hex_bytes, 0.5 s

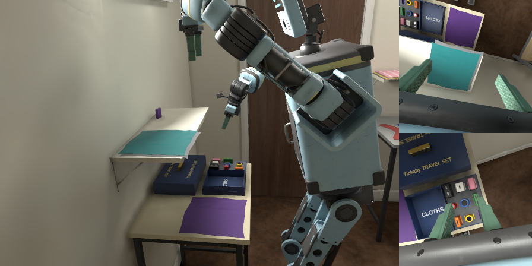R 95 500 1426, -37 92 9, 25 1 97, 41. L -20 94 993, 0 100 0, -17 0 -99, 110. Base. Camera 751, -3 35 94, 100 8 0

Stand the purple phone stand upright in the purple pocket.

A6971C36E7C58C68898BC800800800800800800000800800800
